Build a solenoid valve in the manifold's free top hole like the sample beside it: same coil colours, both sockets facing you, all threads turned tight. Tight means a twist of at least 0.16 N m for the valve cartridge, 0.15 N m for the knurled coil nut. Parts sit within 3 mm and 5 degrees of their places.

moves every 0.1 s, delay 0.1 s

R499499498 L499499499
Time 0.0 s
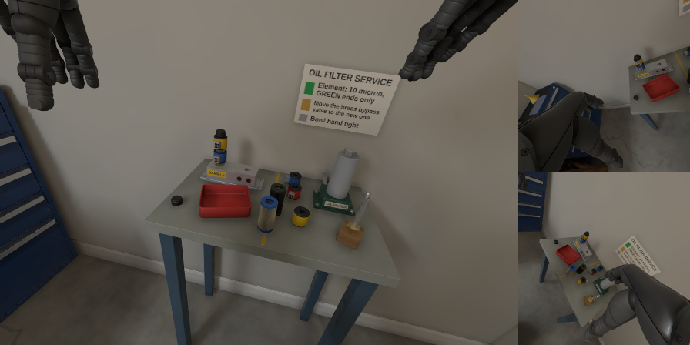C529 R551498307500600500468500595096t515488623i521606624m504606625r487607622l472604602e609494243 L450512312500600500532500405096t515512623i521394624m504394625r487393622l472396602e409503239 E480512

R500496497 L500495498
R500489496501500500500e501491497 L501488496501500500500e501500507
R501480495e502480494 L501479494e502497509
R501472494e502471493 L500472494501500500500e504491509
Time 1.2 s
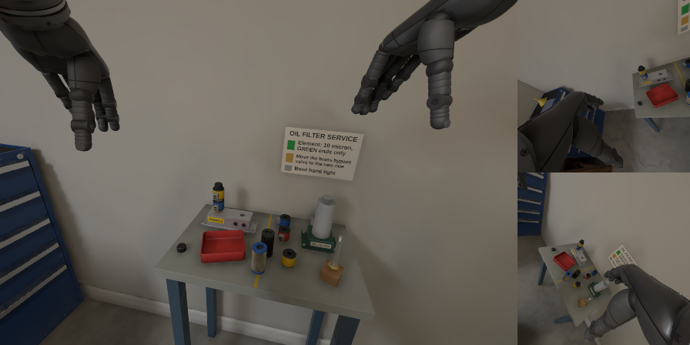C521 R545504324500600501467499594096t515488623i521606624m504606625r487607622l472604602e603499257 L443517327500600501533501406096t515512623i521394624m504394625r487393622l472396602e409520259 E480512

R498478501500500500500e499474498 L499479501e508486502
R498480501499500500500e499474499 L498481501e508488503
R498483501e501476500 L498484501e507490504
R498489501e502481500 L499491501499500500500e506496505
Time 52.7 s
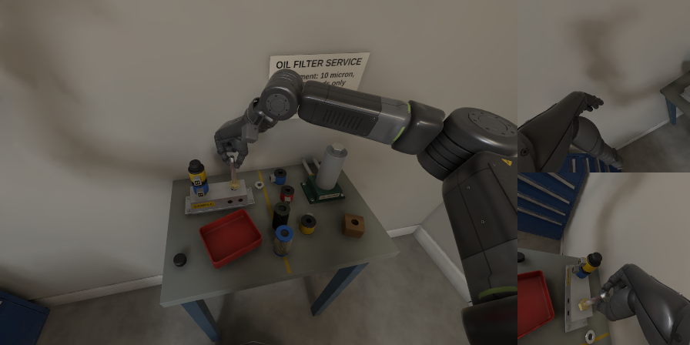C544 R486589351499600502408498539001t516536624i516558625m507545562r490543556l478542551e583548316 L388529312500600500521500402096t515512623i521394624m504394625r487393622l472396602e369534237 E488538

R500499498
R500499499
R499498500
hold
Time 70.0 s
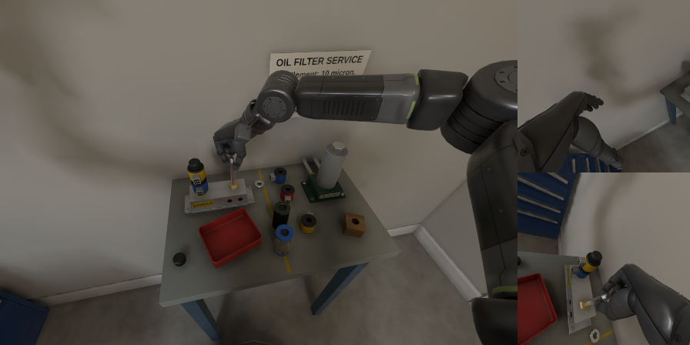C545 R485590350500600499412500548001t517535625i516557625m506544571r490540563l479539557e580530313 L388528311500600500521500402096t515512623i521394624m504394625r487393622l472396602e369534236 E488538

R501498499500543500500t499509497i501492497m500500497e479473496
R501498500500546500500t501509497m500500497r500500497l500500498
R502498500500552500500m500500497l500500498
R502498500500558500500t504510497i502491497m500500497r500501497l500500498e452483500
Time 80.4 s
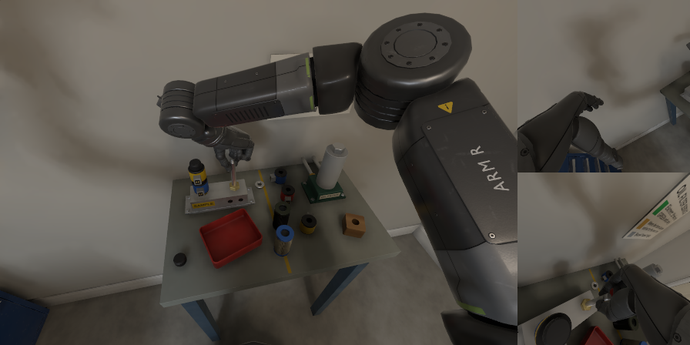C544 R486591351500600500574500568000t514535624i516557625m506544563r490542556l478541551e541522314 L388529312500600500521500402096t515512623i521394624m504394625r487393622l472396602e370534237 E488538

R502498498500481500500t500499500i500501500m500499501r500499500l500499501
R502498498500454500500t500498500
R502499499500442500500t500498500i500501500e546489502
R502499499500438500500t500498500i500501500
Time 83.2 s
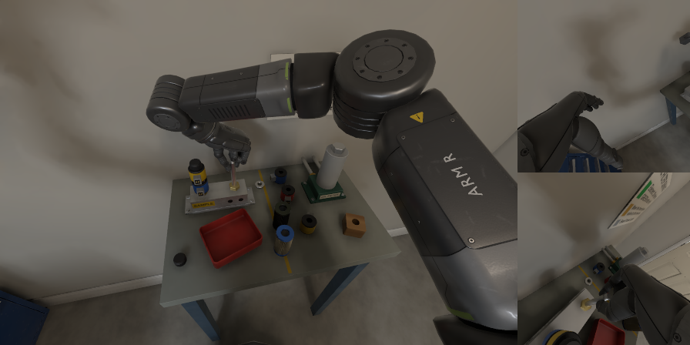C544 R486591350500600500588500547001t513535624i516558626m506545563r490541556l478541551e536525314 L388529311500600500521500402096t515512623i521394624m504394625r487393622l472396602e370534237 E488538

Rt503510497i502489496
Rt502512496i502487495
R501498499500492500500t501506498i501493498
R501498499500475500500t500501500i500499500
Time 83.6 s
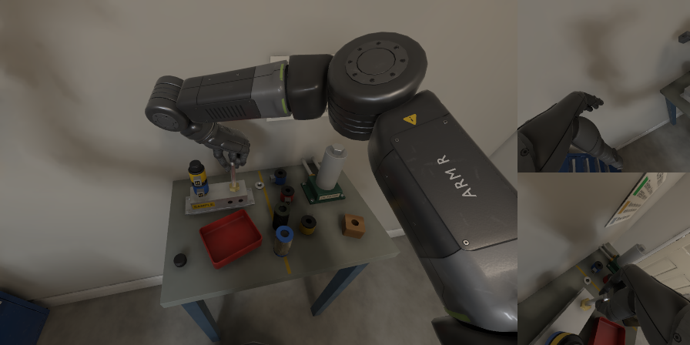C544 R486591351500600500590500545001t515535624i516558626m506545563r490543556l478542550e536525314 L388529312500600500521500402096t515512623i521394624m504394625r487393622l472396602e369534237 E488538

R502498499500458500500t500499500i500501500
R502499499500446500500t500498500i500501500e543488502
R502499499500441501500t500498500i500502500
R501499499500439501500t500497500i500503500e555495500
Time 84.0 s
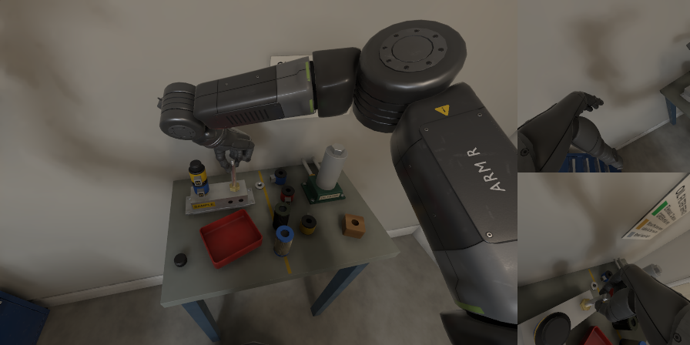C544 R486591351500600500551500586004t515533624i516560626m506545563r490543556l478542550e551521315 L388529312500600500521500402096t515512623i521394624m504394625r487393622l472396602e369534237 E488538

R501498499500438501500
R501499499500439500500m500500501r500499501l500500501
R501500499500442500500t500505500i501493499m500498512r500497510l501497509e549515498
R501499500500447501500e536510496
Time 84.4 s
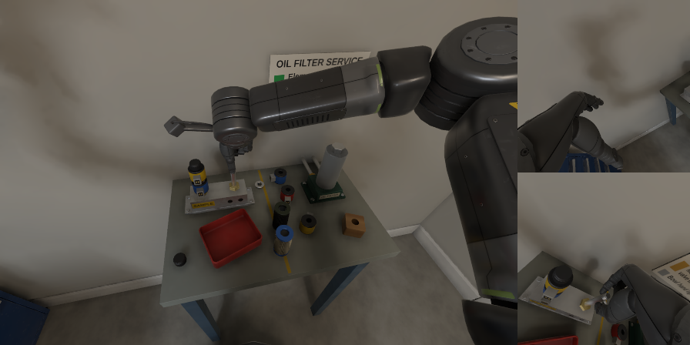C544 R486591351501600500472501596008t515531624i516563626m507545563r490542556l478542551e571524314 L388529312500600500521500402096t515512623i521394624m504394625r487393622l472396602e369534237 E488538

R501499500500453501500t500505500
R501499500500457501500t500501499i500498499
R501499500500458501500t500508497i501492497m500500499r500501500l500501500
R502499500500472501500t501514495i502486495m500500497r500500497l500500498
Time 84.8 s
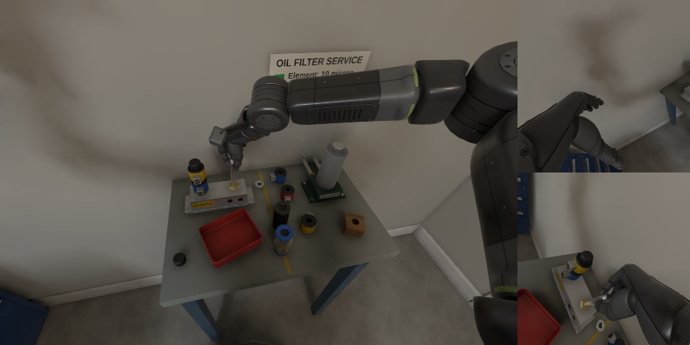C544 R485590350501600500420501560002t516534625i516558626m506543575r490540566l479539559e580530314 L388529311500600500521500402096t515512623i521394624m504394625r487393622l472396602e369534237 E488538

R502499500500502501500t501518494i503483494l501500497
R502499500500528500500t499517494m500500497r500500497l501500497e495487498
R501499499500542500500t499514495i502486494m500500497r500500497l501501497
R501499500500546500500t499516494i501484493m500500497r500500497
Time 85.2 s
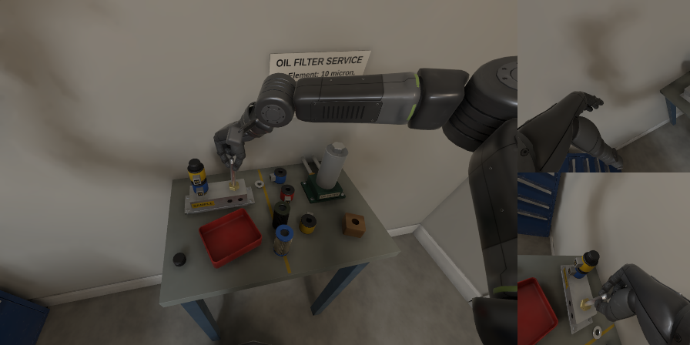C544 R486591350500600500420500560000t516535624i517557626m507543571r490540563l479539557e580529313 L388529311500600500521500402096t515512623i521394624m504394625r487393622l472396602e369534237 E488538

R501499500500551500500t501516494m500500497r500500497l500500498
R502499501500557500500t503511497i501489496m500500497r500500497l500500498
R503498500500561500500t503509497i501491497m500500497l500500498e449486502
R503498500500562500500t503507498i501494498m500500497r500501498l500501498
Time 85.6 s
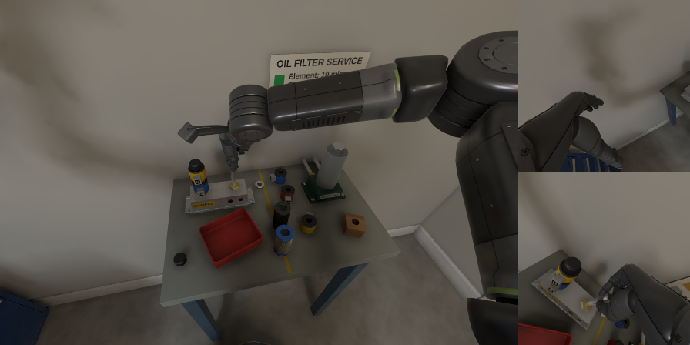C544 R486591351500600499485501599000t514535624i516557625m507543567r490540559l479540553e564522315 L388529312500600500521500402096t515512623i521394624m504394625r487393622l472396602e369534237 E488538

R502499499500562499500m500500497
R502498499500561499500m500501498l500501499e445505499
R502498498500558499500r499502499l500501499
R502498498500552500500r499501500e458511497
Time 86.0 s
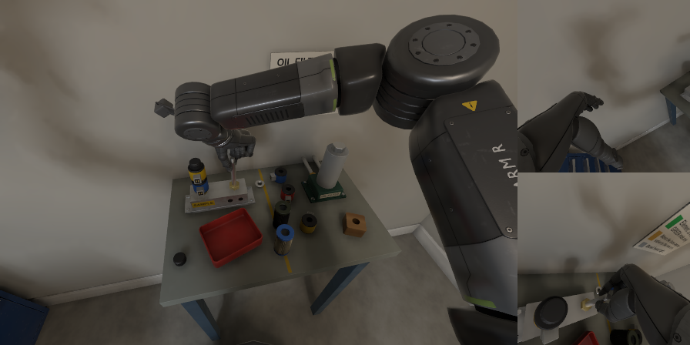C545 R486590350499600500555501584001t514534624i516557625m507544564r491541557l479541552e548522315 L389528311500600500521500402096t515512623i521394624m504394625r487393622l472396602e370534237 E488538

R502499498500526500500t501504499i500497499
R502498498500491500500t500499500i500499500m500499500r501499500l500499501
R502498498500461500500i500501500r501499500e528489501
R502498499500445500500t500498500i500501500
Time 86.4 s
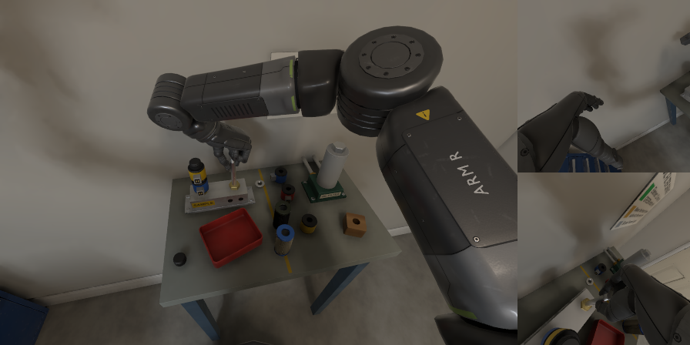C545 R486590350500600500582500557002t514534624i516558625m507544564r490542557l478541552e540524314 L389528311500600500521500402096t515512623i521394624m504394625r487393622l472396602e370534237 E488538

R502499499500439500500t500498500i500502500e550491501
R501499499500436500500
R500499499501437501500t500499500e556504499
R500500499500437501500t501501500i500499500m500500505r500499504l501499504
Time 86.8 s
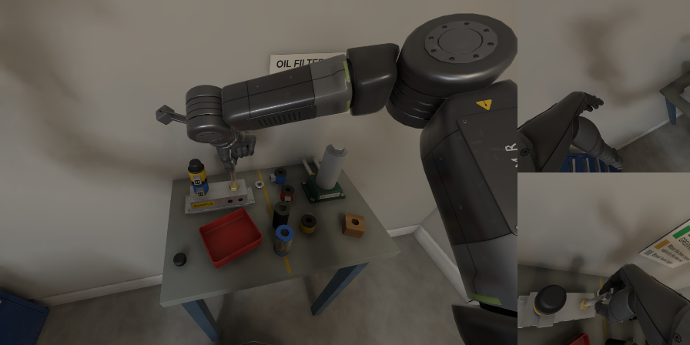C544 R486591351500600499519501598005t515532624i516560626m507544564r491541557l478540552e557521315 L388529312500600500521500402096t515512623i521394624m504394625r487393622l472396602e369534237 E488538

R501499499501441501500t500505500i500495500m499500510r499499509l501499507
R502498499501447501500e537512496
R501498498501452501500t500500501i500494500l500500504
R501498499500455501500t500504499i501493498r500501501l500500501
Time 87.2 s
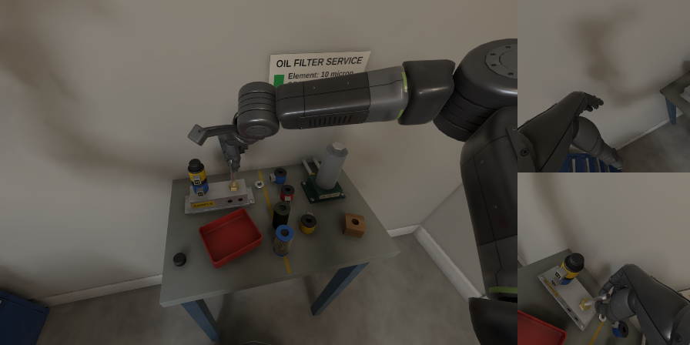C544 R486591351501600499445501583002t515534625i516559626m506543572r490540565l479539558e575526314 L388529312500600500521500402096t515512623i521394624m504394625r487393622l472396602e369534237 E488538

R500499499500458501500t501511496i502487495m500500498r500501498l500500498
R501499500500480502500t502518493i504482492m500500497r500500497
R502498499500510501500r500500497l501500497
R502498498500534500500t501518494i503482493m500500497r500500497l501501497e494485498
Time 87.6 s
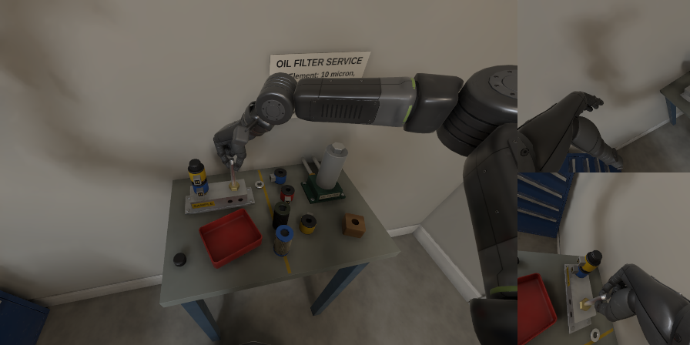C544 R485591351500600500411500546001t516534624i516557626m506544572r490540564l479539558e581533314 L388529312500600500521500402096t515512623i521394624m504394625r487393622l472396602e369534237 E488538

R501498498501544500500t500517494m501500497r500500497
R500498498501547500500m501500497r500500497l500500498
R500498499501552500500t504516495m500500497r500500497l500500498
R501498500500558500500t507516495m500500497l500500498e454484503
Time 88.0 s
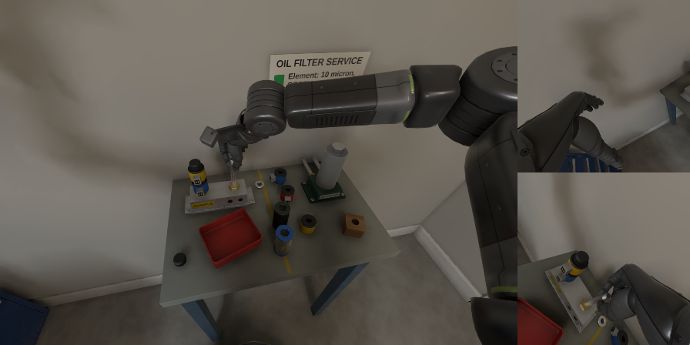C544 R486591350500600499446500584000t512536624i518557626m507544569r490540561l479540555e576527314 L388529311500600500521500402096t515512623i521394624m504394625r487393622l472396602e369534237 E488538

R502498500500560500500m500500497r500501497l500501498
R502498499500562499500e442490500
R501498499500562499500t508518494m500501497l500501498
R501497499501561499500
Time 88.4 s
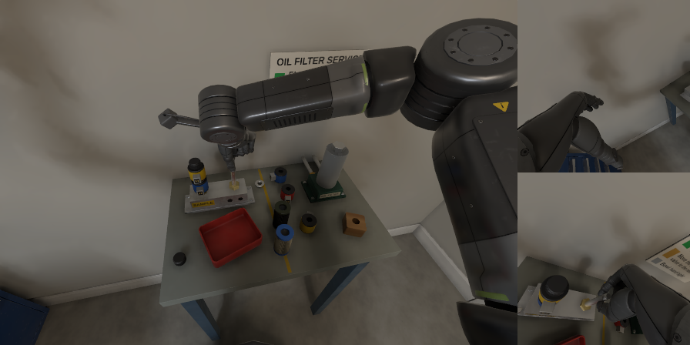C545 R486590350499600499522501597000t512535624i518556626m507544565r490541557l478541552e557522315 L388528311500600500521500402096t515512623i521394624m504394625r487393622l472396602e369534237 E488538

R501498499500556500500t509518494r500501499l500501499
R501498499500549500500e460512497
R501497499500532500500
Rr499502499
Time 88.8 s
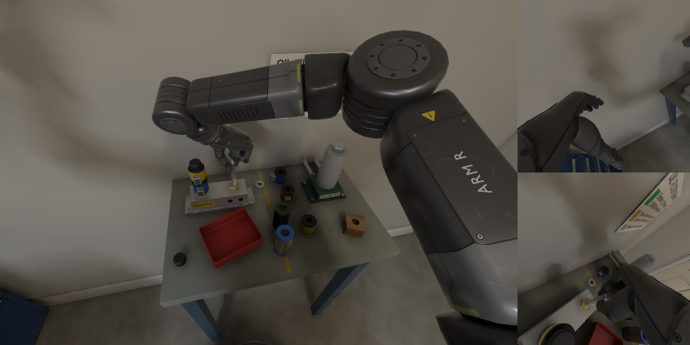C544 R486591350499600500583501555000t513535624i518557626m507545563r490542556l478542551e539526315 L388529311500600500521500402096t515512623i521394624m504394625r487393622l472396602e369534237 E488538

Rt508515495i501485494
Rt506509497i499490496
R501498499t505507498i499491497
R501498499500492500500t502504499i500495498
